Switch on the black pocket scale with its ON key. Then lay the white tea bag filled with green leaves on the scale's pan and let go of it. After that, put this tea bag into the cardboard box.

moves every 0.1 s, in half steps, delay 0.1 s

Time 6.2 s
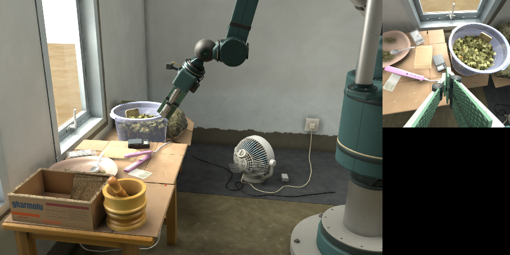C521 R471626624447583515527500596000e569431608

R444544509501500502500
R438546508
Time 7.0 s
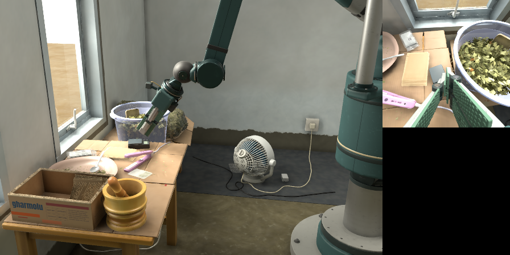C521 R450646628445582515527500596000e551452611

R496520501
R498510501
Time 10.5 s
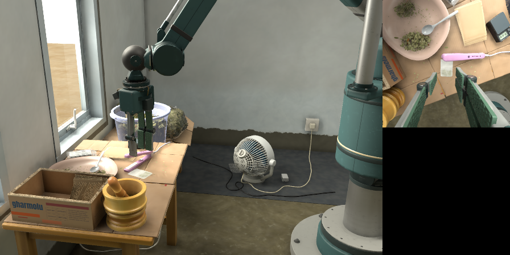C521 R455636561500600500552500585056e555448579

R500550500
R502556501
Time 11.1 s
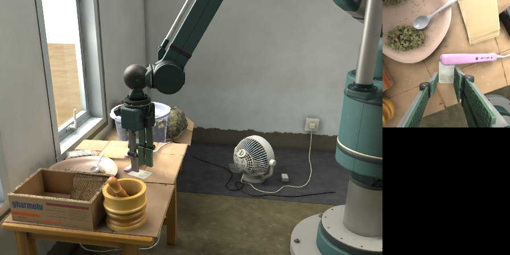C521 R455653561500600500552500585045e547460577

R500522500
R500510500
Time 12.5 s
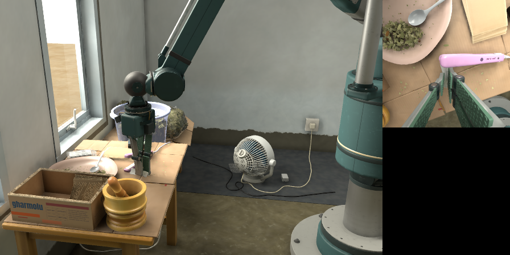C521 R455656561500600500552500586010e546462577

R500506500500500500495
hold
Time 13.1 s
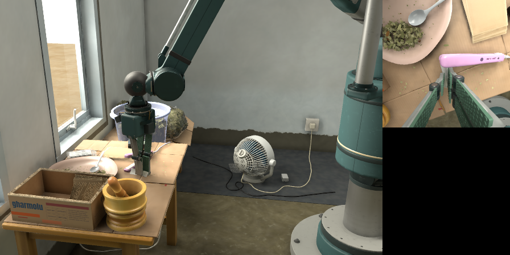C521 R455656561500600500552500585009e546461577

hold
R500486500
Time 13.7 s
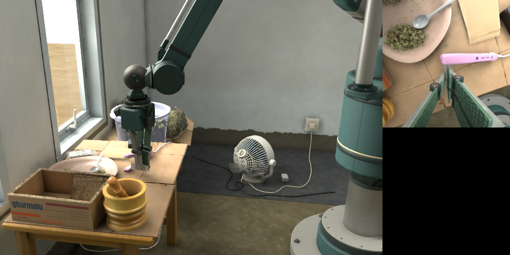C521 R455646561500600500552500586007e552453578

R501412504501498504500
R498426517503498510500
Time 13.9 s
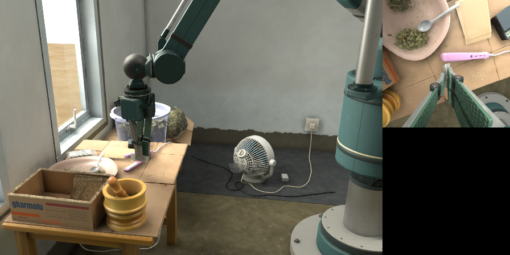C521 R456636561500600500552500586007e557445579

R492448531502498516500
R486470547505496526500
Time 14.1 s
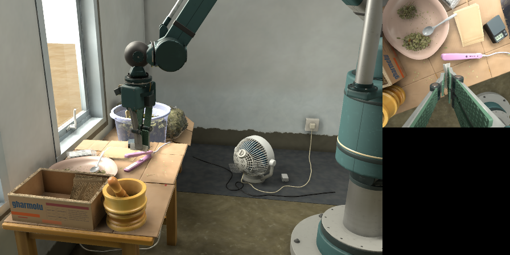C521 R455629563495600501551501586007e561440581

R483488560506494531500
R485498566509492533500
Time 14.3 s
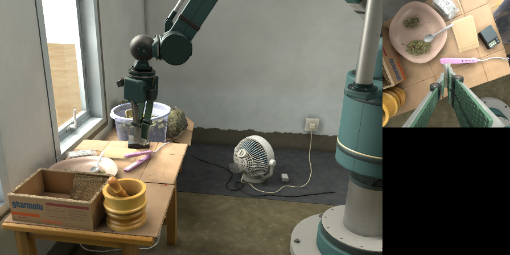C521 R453627569485599503549505587007e564437583

R483498567509494535500
R480498565509494535500
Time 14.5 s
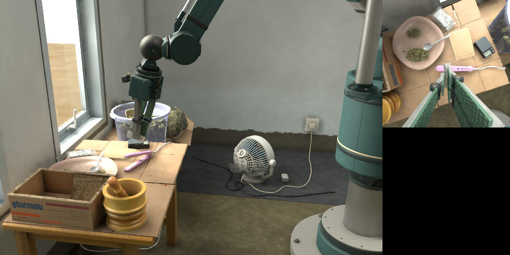C521 R451626576473596505545508589007e565435586

R483498567509494535500
R483502567508494531500
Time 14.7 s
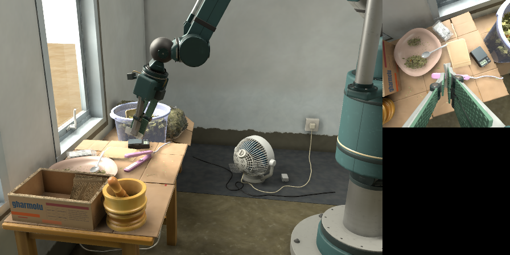C521 R449626584461592506542512590007e565435589

R484504564508494523500
R485508560508494508500
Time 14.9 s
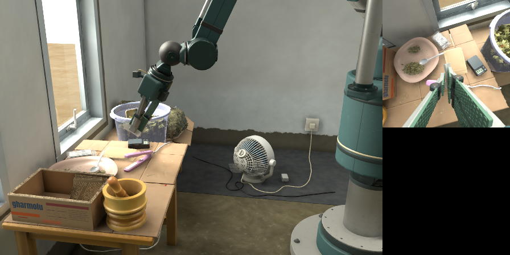C521 R447627591451587508538514591007e564436592

R488512557509494494500
R487520553507496479500
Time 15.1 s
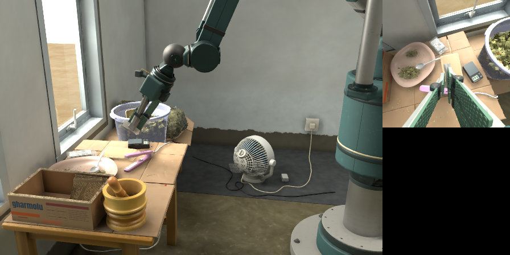C521 R446627598450586509536512593007e562437595

R489524551507496471500
R490524548508496467500
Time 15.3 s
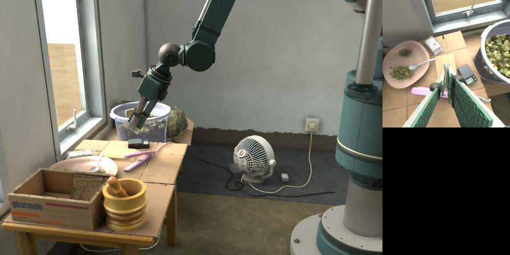C521 R444630603458590510535506594007e560439598

R490522548507496465500
R488524549507496465500
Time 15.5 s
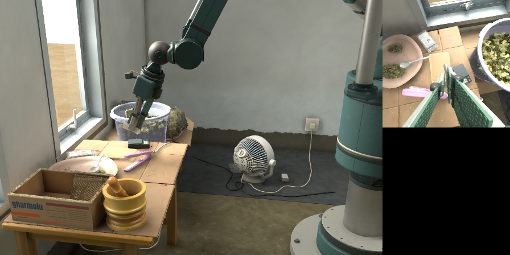C521 R443632609469595511533499594007e557443601

R492526546506496467500
R493534537503496472500
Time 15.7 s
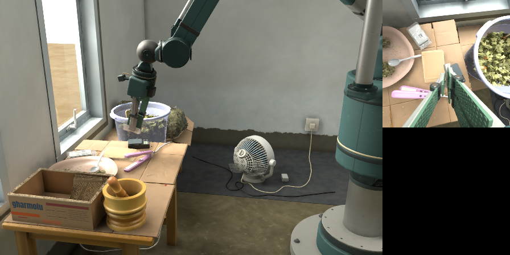C521 R442635614482598513531493595007e554448603

R495540528500498475500
R496542518499500480500
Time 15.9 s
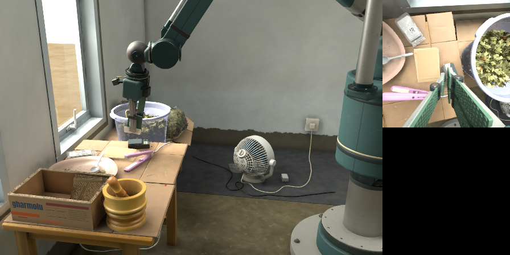C521 R442639618492599513529490595007e549454605

R497538511498502486500
R500530506499502490500
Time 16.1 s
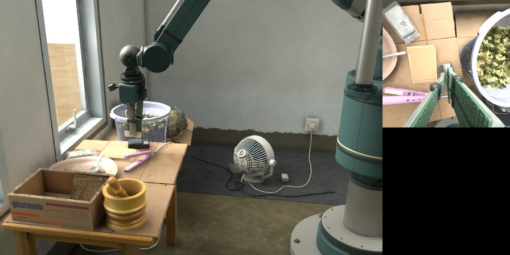C521 R441644620499599512528489595007e546459606

R501518504500500494500
R501508502
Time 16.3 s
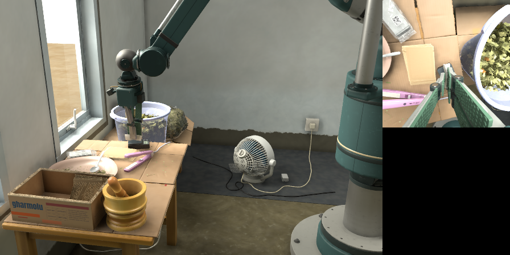C521 R441647620503599512528488595007e544462606

hold
hold
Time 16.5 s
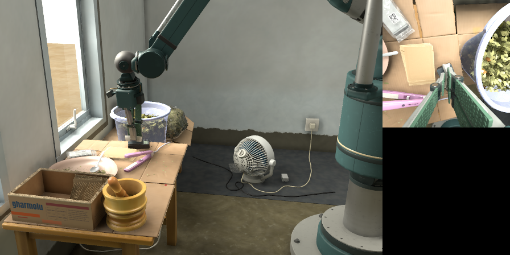C521 R441647621503599512528488595006e544462606

hold
R500500500500500500538
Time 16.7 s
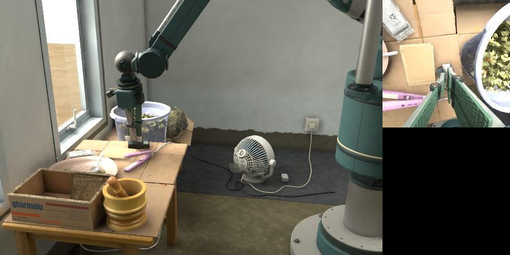C521 R441647621503599512528488595006e544462606

hold
hold
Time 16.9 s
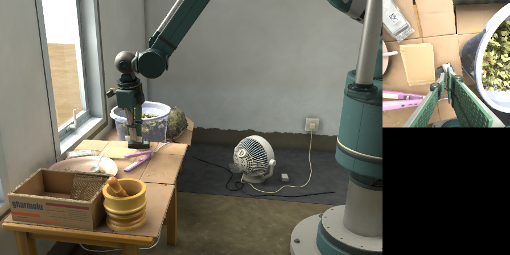C521 R441647621503599512528488595006e544462606

hold
hold
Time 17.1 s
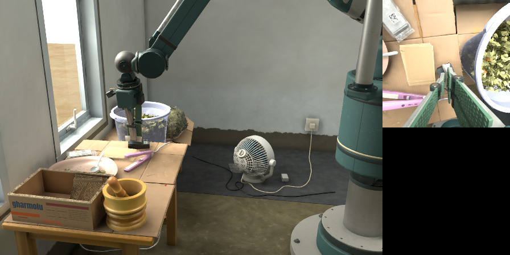C521 R441647621503599512528488595006e544462606

hold
hold
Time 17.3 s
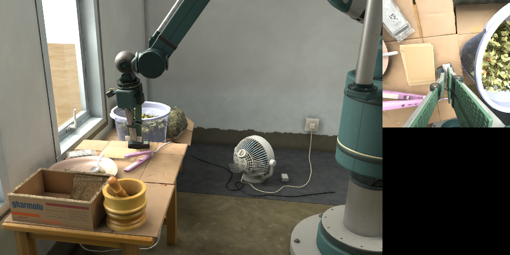C521 R441647621503599512528488595011e544462606

hold
hold
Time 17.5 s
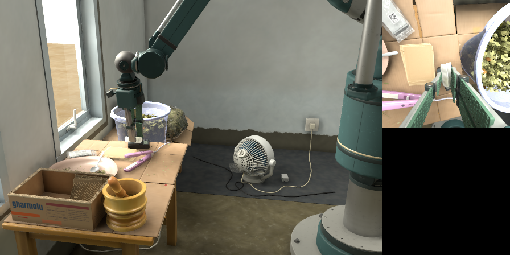C521 R441647621503599512528488595045e544462606

hold
R500492500499500504500
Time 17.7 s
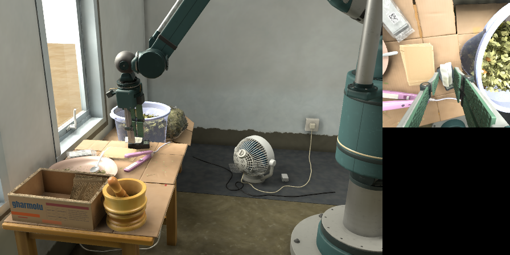C521 R441647621503599512528488595045e544462606

R498476501499500513500
R500464500501498520500
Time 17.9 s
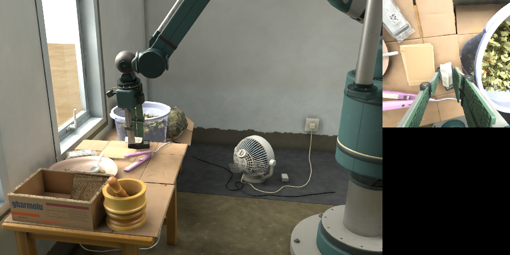C521 R441646621501599512528489595045e546459606

R504462499503498526503
R506468498502498531504
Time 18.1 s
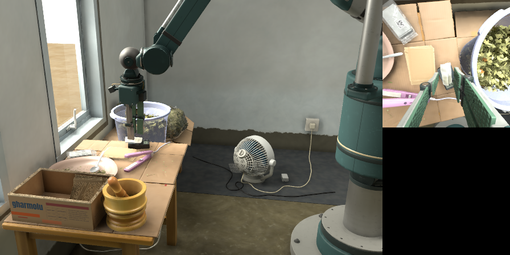C521 R441642620492599512529490595045e550452606

R510476499503498532500
R512482499505498534506
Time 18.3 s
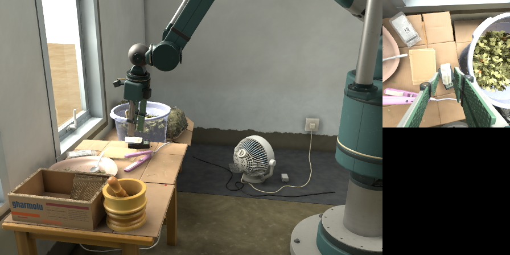C521 R442639620480597513529493595045e554447606

R514484496505498534500
R514486496504498532500
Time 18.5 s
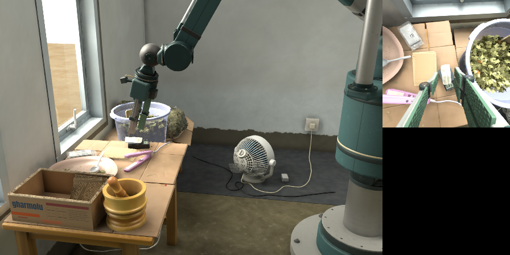C521 R443637620467593515529495596051e556444605

R512488499503500528500
R510490499502500524500
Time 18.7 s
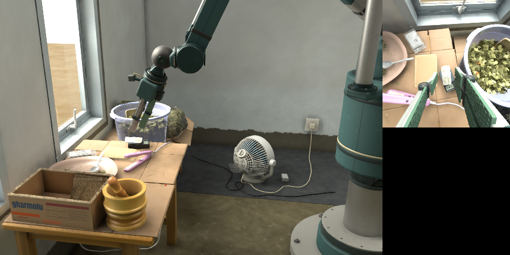C521 R445635620456589516529497596051e558442605

R510492497501498520500
R506494498501498512500
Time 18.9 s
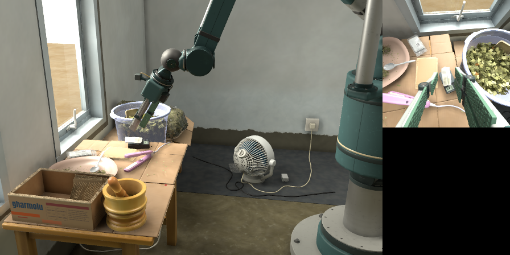C521 R446634620448584516529499596051e558442604

R502498499501500504500
hold
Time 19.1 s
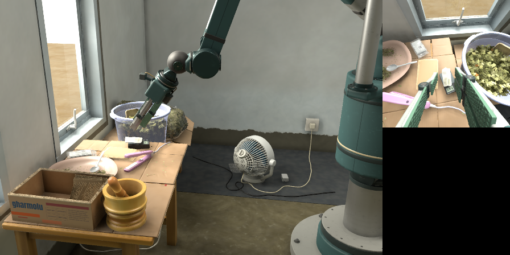C521 R446633620445582516528500596051e558442604

hold
R493512504500498500500
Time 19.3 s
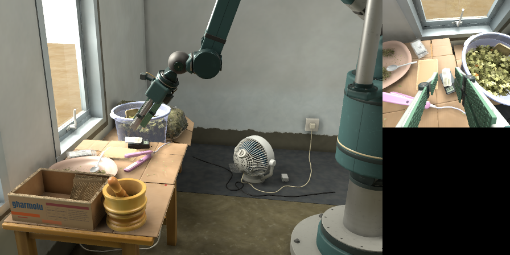C521 R447634620445582516528500596051e558442604

R487524506500496500494
R484536509
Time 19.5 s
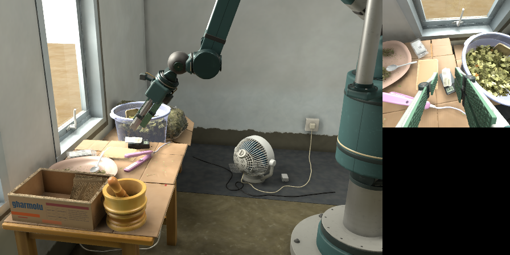C521 R445635620445582516527500596051e556445605

R484540509500496500492
R489538505
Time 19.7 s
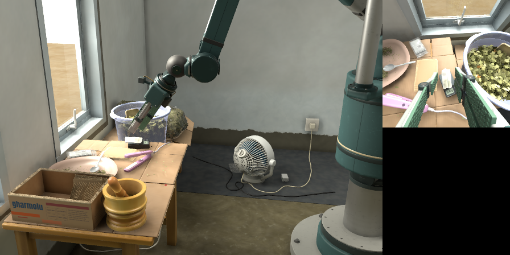C521 R444640621444582515526500596051e553449606

R497530503
R501520502
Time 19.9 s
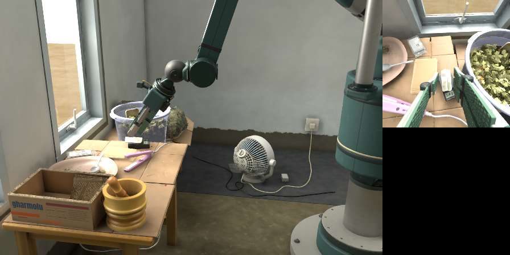C521 R443644621444581515525500597043e551452607

R500512500499500498500
R500504500
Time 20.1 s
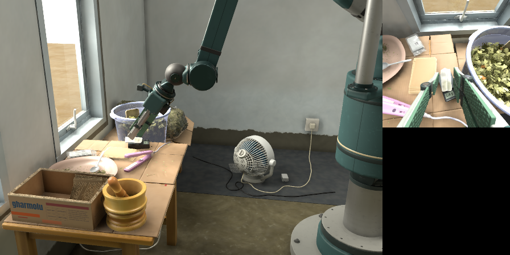C521 R443646622444582515525500597043e550453607

R500502500
hold
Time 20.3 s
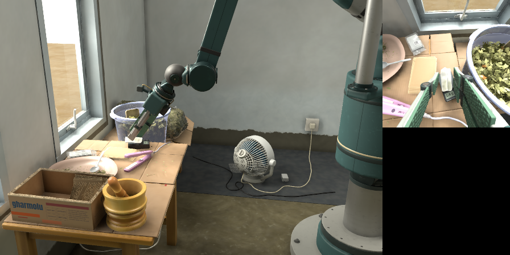C521 R443646622444582514525500597043e550453607

R500500500500500500460
R500500500500500500460
R500500500500500500460
hold
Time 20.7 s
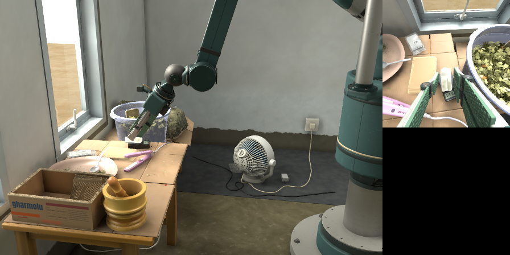C521 R443646621444582514525500597042e550453607

R500500500500500500463
hold
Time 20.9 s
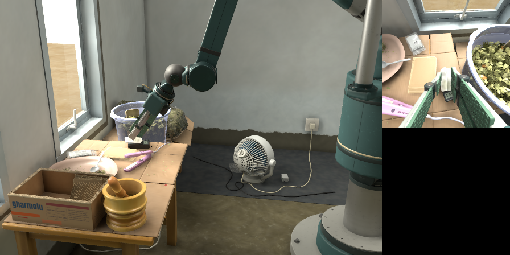C521 R443646621444582514525500597008e550453607

hold
hold
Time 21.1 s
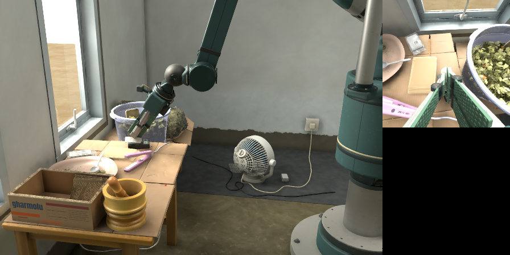C521 R443646621444582514525500597002e550453607

hold
hold
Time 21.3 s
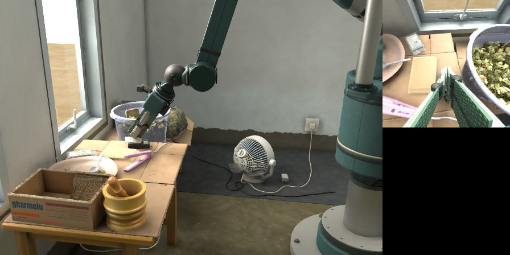C521 R443646621444582515525500597002e550453607

R499482498
R499464496
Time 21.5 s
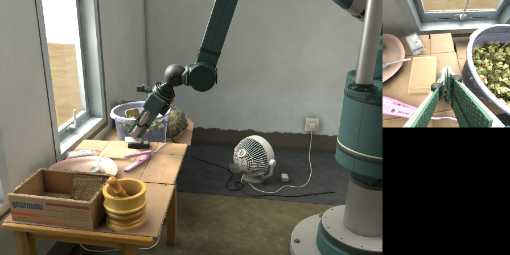C521 R442646621444582515525500597002e550452607

R497454488
R492452479501498502500
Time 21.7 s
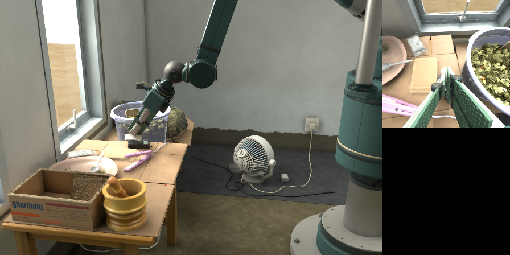C521 R442641621445582514525500597002e553448606

R487450460501496504500
R479456439
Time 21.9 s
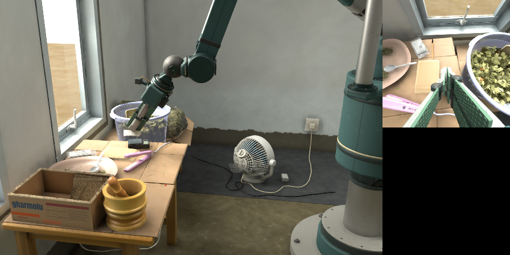C521 R442635618445582514524500597002e557444603

R474470418502494506500
R470480405500492508500
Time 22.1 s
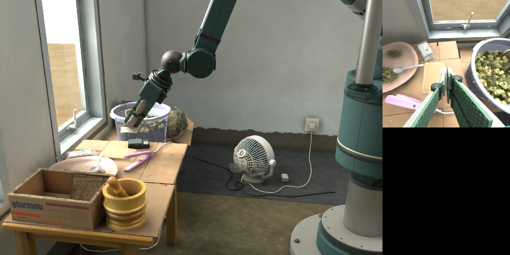C521 R439630610444582514523499597002e558442598

R469484401500492508500
R469484401500492506500
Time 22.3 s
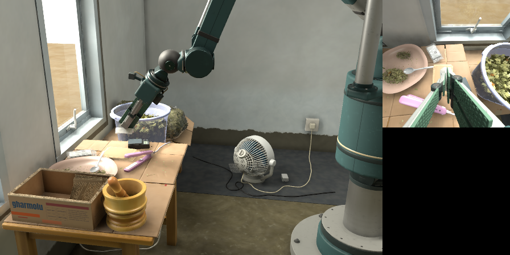C521 R436628599442580513521499598002e558442592

R469484401499492504500
R469484401499492504500
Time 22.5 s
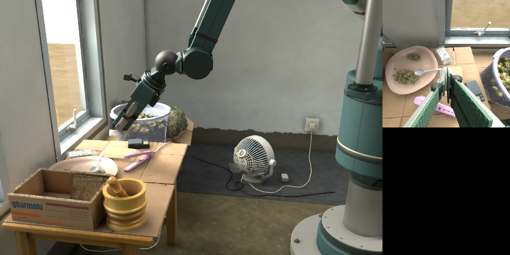C521 R432627588440579512518499598002e559442586

R469486401497492505500
R467488401498494507500
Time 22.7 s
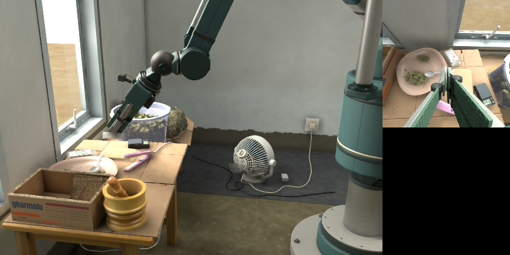C521 R429625577439579511516499599002e559442581

R465490402499496504500
R463492402
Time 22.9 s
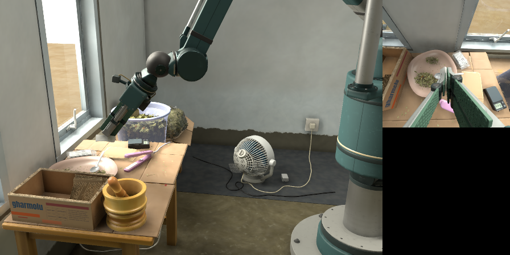C521 R425624566438578509514500599002e559444575

R461494403
R461496403
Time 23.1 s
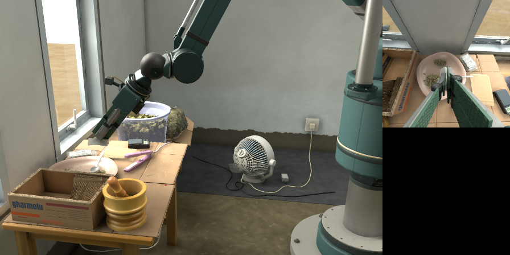C521 R421623555438578509514499599002e559446569

R462498405498500501500
R460500405498502501500
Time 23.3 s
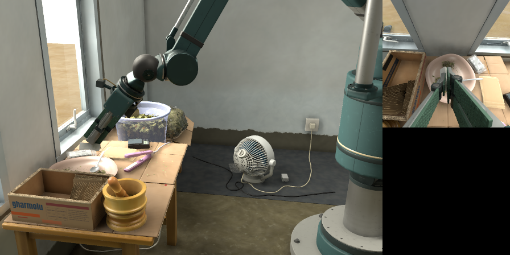C521 R417622544438578509514499599002e558449564

R458500406498502501500
R459500403498502501500
